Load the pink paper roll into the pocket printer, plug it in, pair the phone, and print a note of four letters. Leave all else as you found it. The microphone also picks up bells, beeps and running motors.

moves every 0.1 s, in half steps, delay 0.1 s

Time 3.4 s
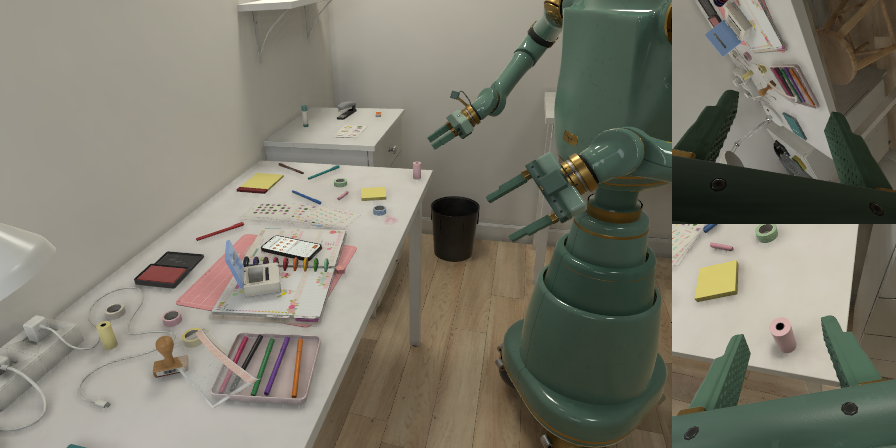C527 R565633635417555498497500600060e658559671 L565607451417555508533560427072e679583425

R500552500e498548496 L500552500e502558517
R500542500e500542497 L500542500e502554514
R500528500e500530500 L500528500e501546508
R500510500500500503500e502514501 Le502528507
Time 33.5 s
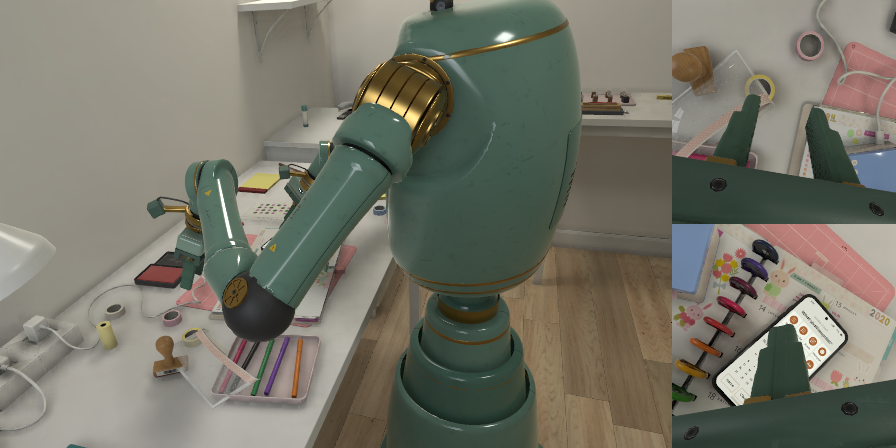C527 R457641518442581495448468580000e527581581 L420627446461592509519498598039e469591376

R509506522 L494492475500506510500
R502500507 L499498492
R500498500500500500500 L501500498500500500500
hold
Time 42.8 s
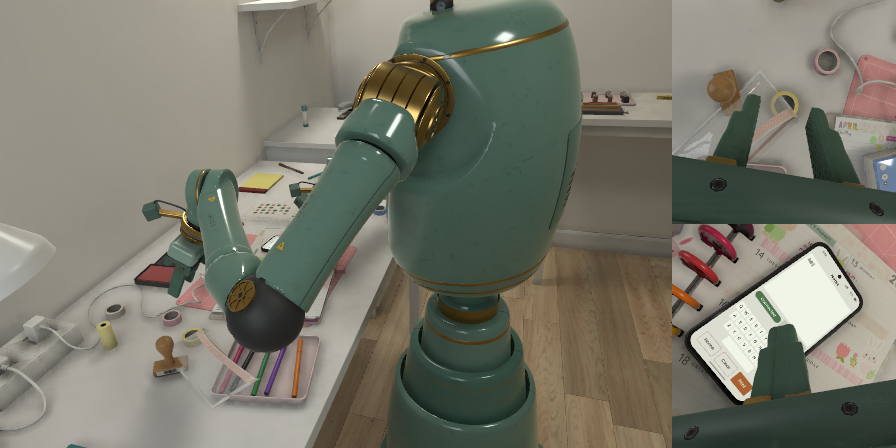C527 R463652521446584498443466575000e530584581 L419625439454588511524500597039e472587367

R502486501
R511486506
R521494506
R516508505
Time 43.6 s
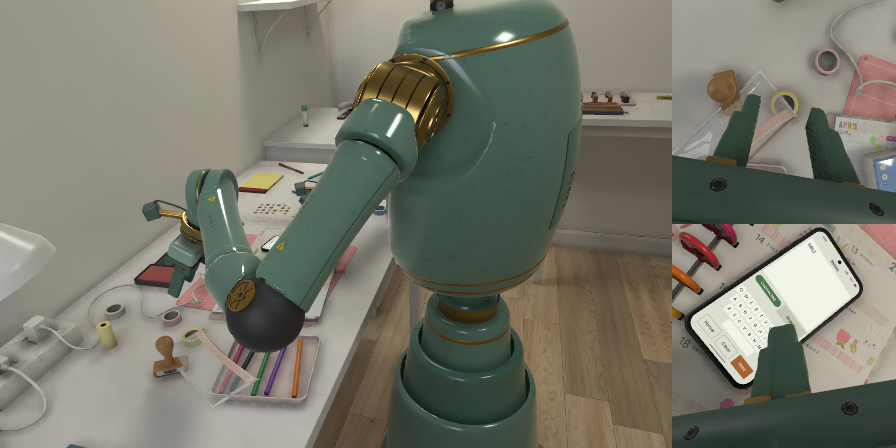C527 R466652523446584498443466575000e533584582 L419625439454588511524500597039e472587367

R500486500
R496486495
R496494489
R496508492
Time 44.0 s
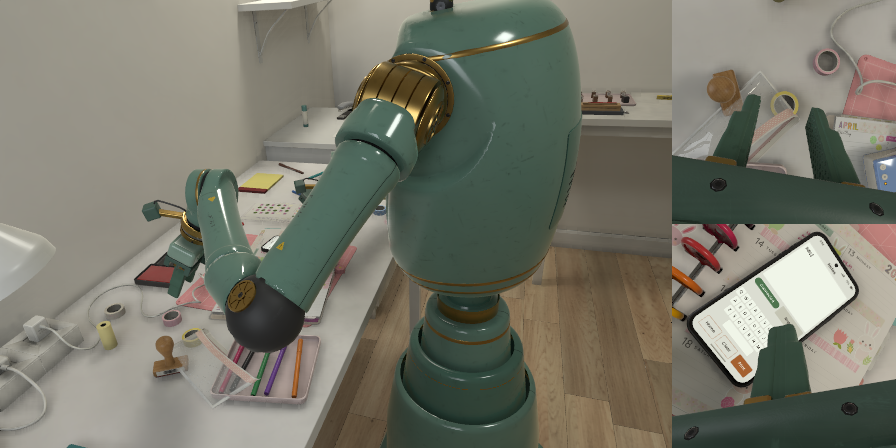C527 R466650522446584498443466575000e532583583 L419625439454588511524500597039e472587367

R500516497
R501512498
hold
R500494500
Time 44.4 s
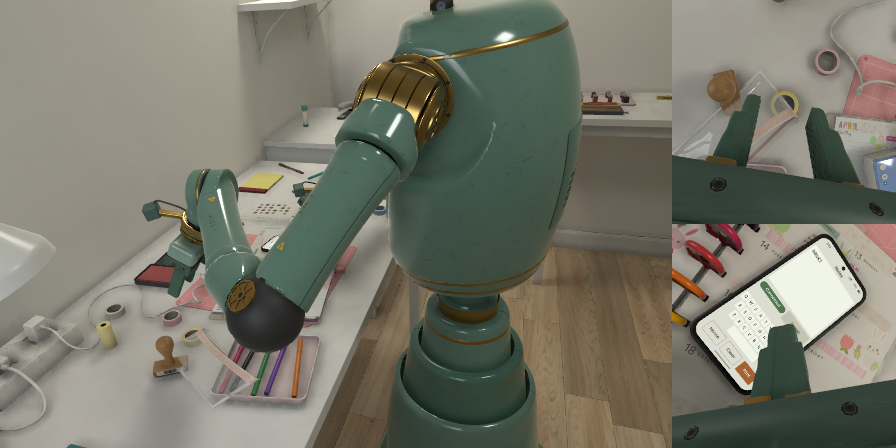C527 R465652521446584498443465575000e532584581 L419625439454588511524500597039e472587367

R503486500
R515486494
R528492486
R529496485
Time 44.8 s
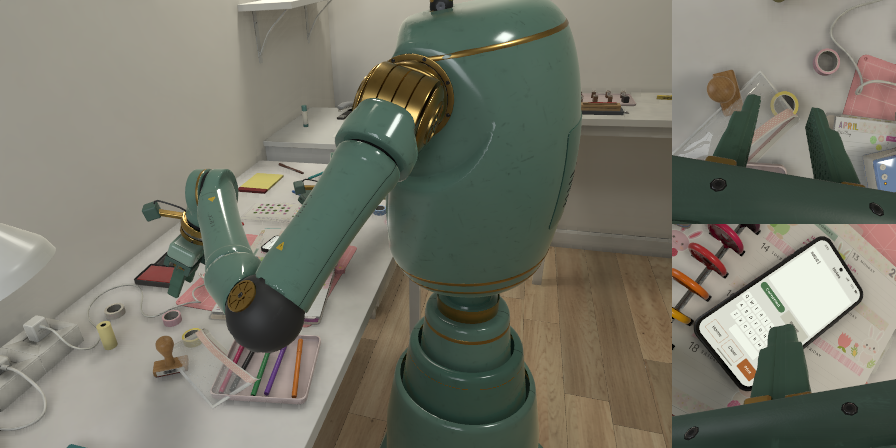C527 R466650521446584498443466575000e532584582 L419625439454588511524500597039e472587367

R525496487
R516498492
hold
hold
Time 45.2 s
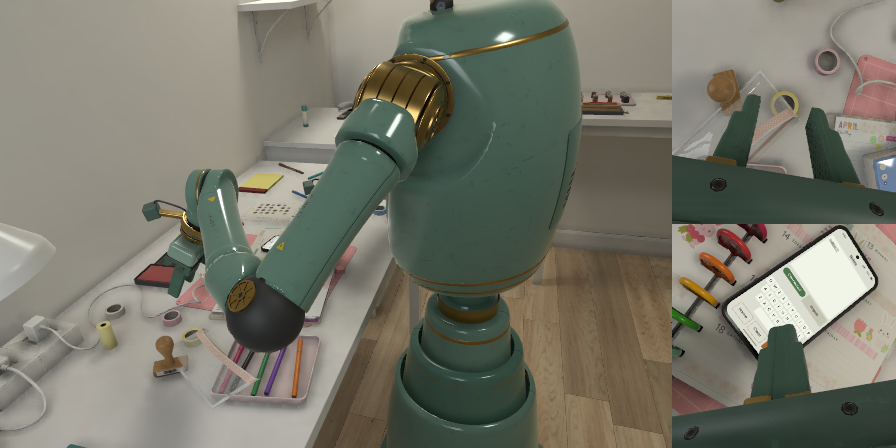C527 R471650518446584498443466575000e534585582 L419625439454588511524500597039e472587367

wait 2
R502502501502498501500
R502504501
R502512501
R501516498
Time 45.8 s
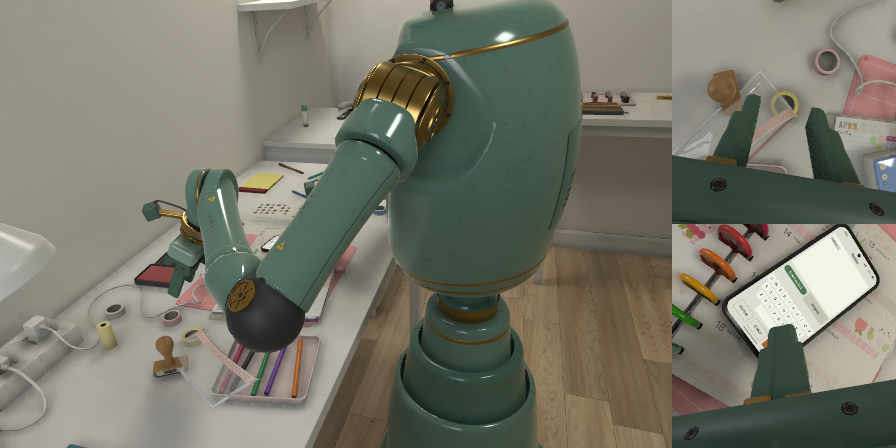C527 R472650518446584498443465574000e534585582 L419625439454588511524500597039e472587367

R501512498
R500502500
R500488500
R500476500
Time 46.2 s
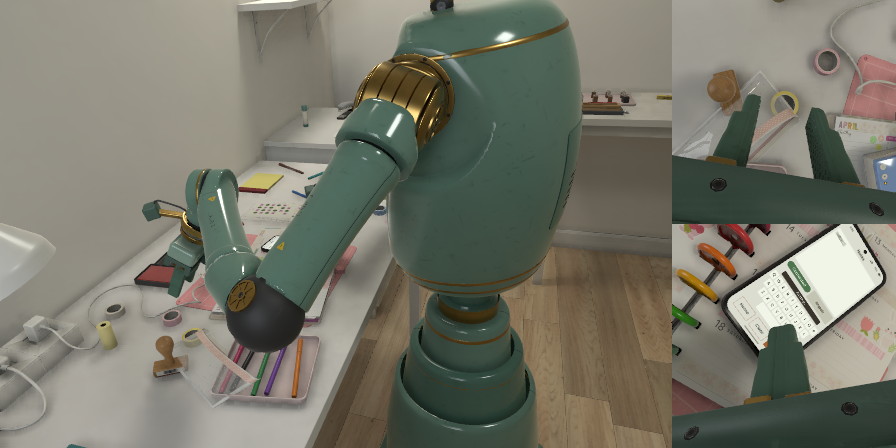C527 R472652518446584498443465574000e534586581 L419625439454588511524500597039e472587367

R500480500
hold
hold
R500476503
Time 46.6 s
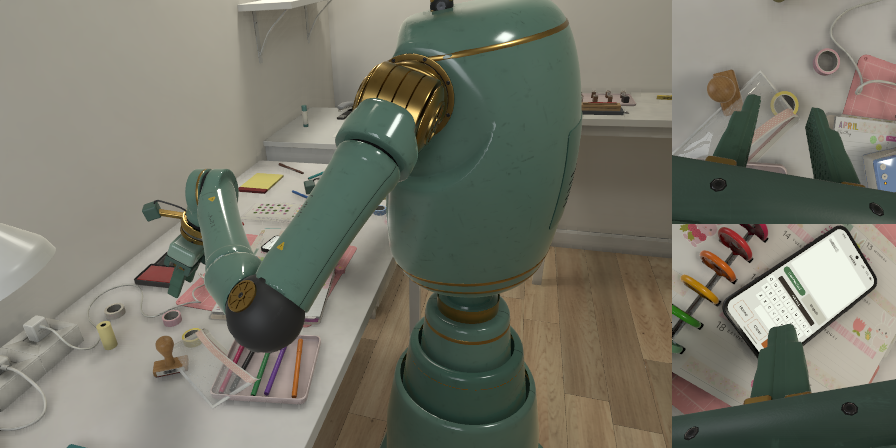C527 R472649518446584498443465574000e534585582 L419625439454588511524500597039e472587367

R500454510498504499510
R499442532496514499509
R494444554494524498507
R491452574492530497500
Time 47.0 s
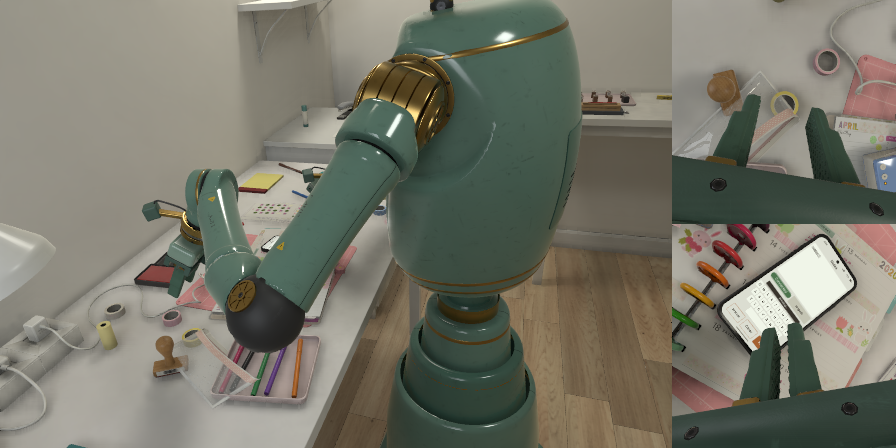C527 R472642521446584499446466577008e534581585 L419625439454588511524500597039e472587367

R491462581491534496511
R492466587491536496500
R493466585491538496509
R493466585492538497500
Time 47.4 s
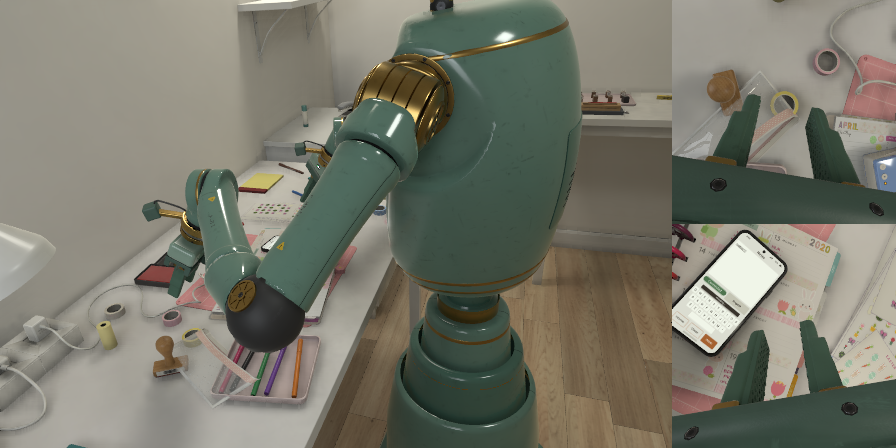C527 R470633538449586506465473590027e540573592 L419625439454588511524500597039e472587367

R494468581494534495504
R493474565495528496500
R496482545495520496500
R499490524
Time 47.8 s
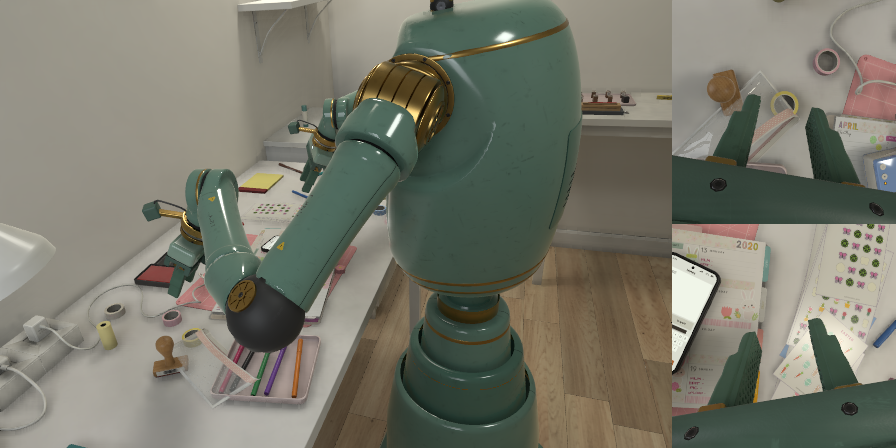C527 R468627554454588513487478597040e545567596 L419625439454588511524500597039e472587367

hold
hold
hold
hold
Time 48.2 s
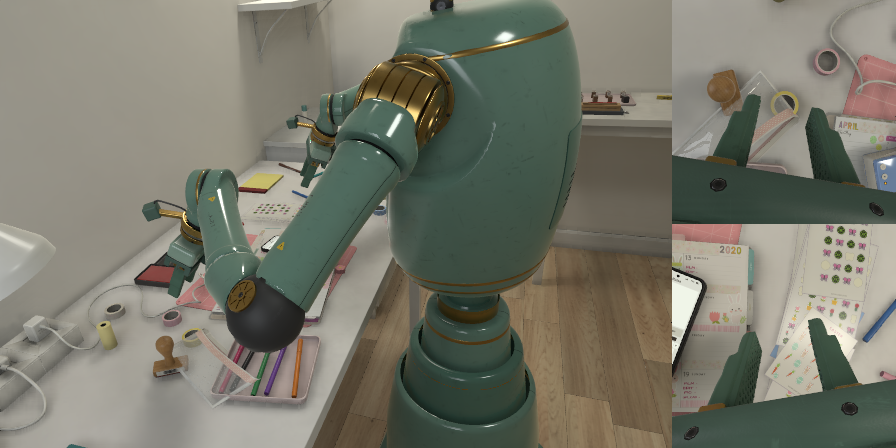C527 R468625557456588514491480598040e546566597 L419625439454588511524500597039e472587367

hold
hold
hold
hold
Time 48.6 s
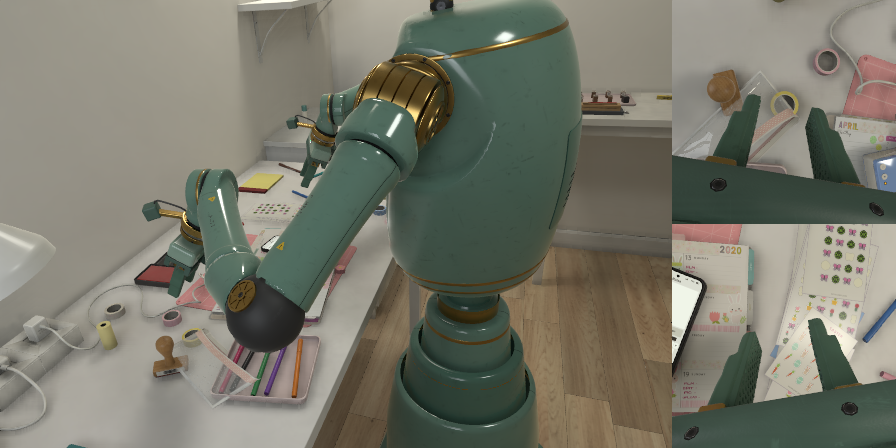C527 R468625557456588514491480597040e546566597 L419625439454588511524500597039e472587367

R500500500
hold
hold
hold
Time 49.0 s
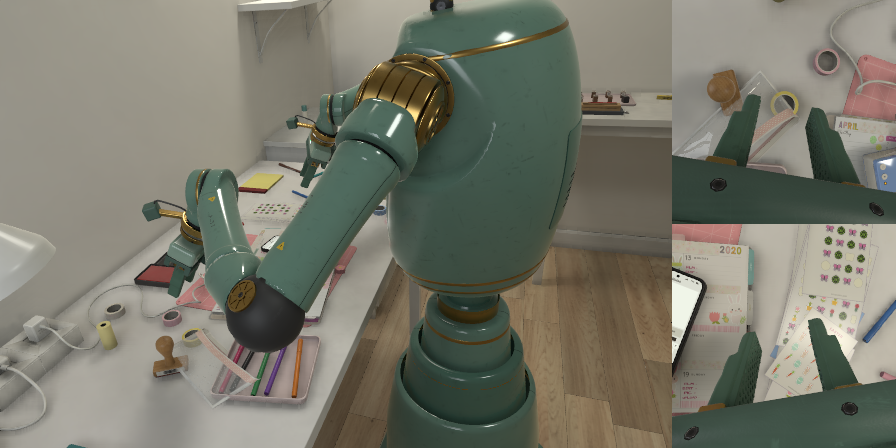C527 R468625557456588514491480597040e546566597 L419625439454588511524500597039e472587367

hold
hold
hold
hold
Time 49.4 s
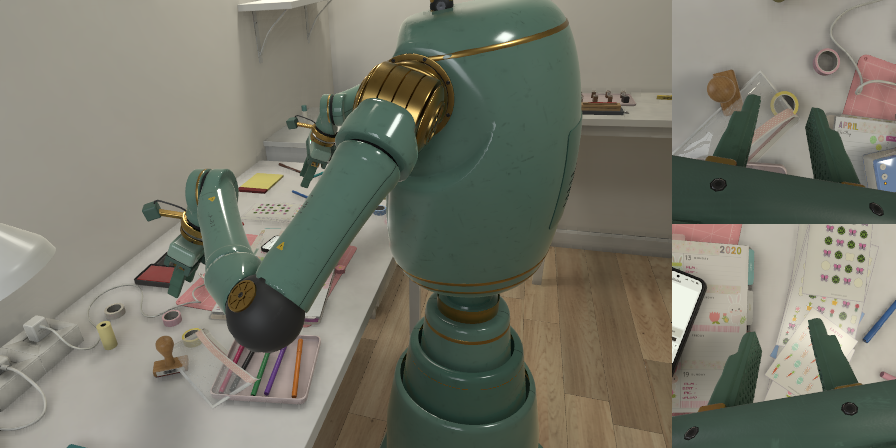C527 R468625557456588514491480597040e546566597 L419625439454588511524500597039e472587367

hold
hold
hold
hold
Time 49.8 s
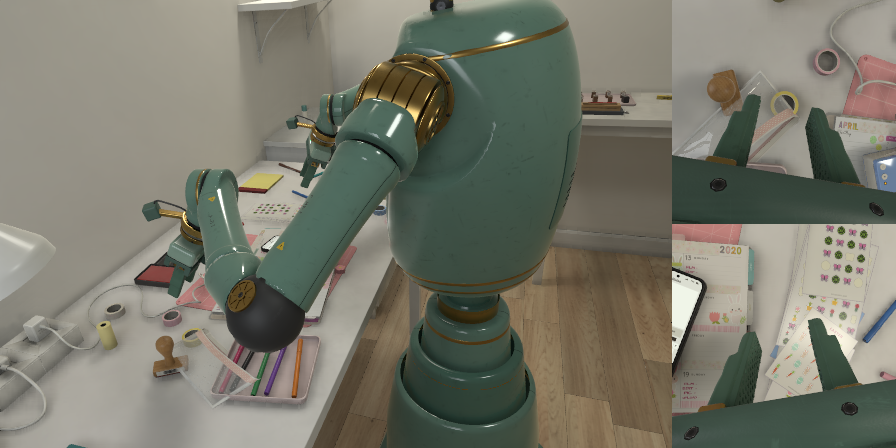C527 R468625557456588514491480597040e546566597 L419625439454588511524500597039e472587367

hold
hold
hold
hold
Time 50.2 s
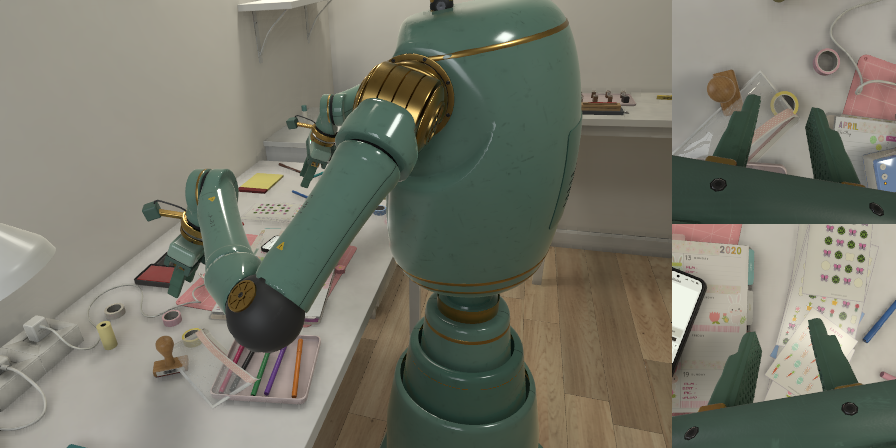C527 R468625557456588514491480597040e546566597 L419625439454588511524500597039e472587367

hold
hold
hold
hold
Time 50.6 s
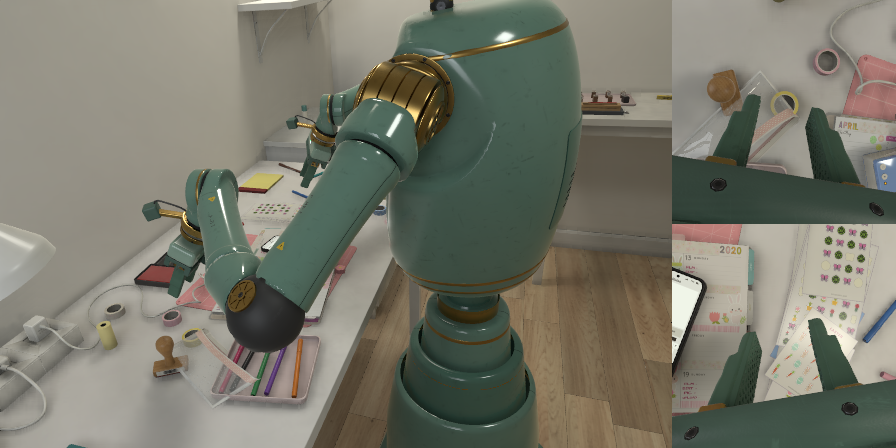C527 R468625557456588514491480597040e546566597 L419625439454588511524500597039e472587367

hold
hold
hold
hold
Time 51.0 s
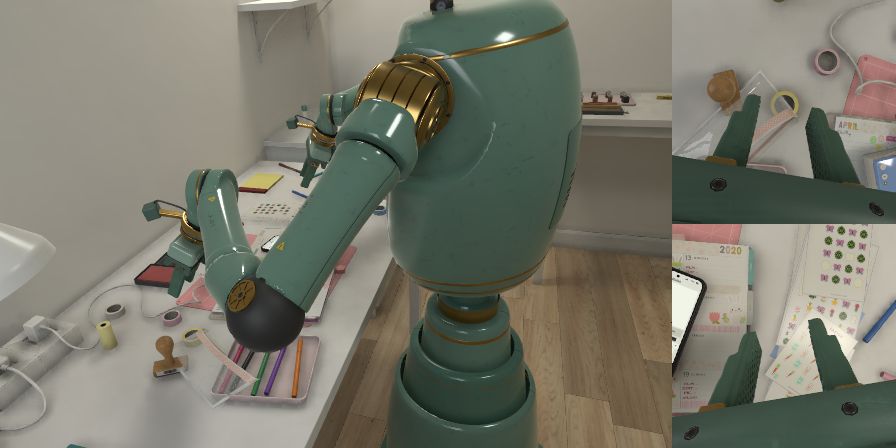C527 R468625557456588514491480597040e546566597 L419625439454588511524500597039e472587367

hold
hold
hold
hold
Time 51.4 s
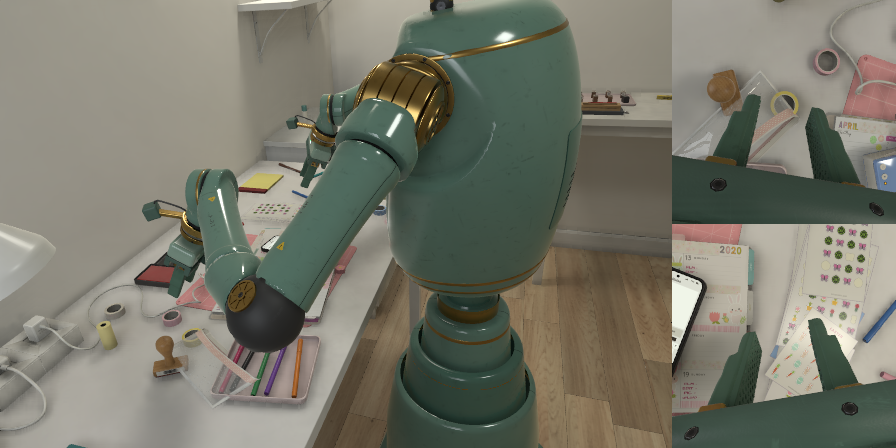C527 R468625557456588514491480597040e546566597 L419625439454588511524500597039e472587367

hold
hold
hold
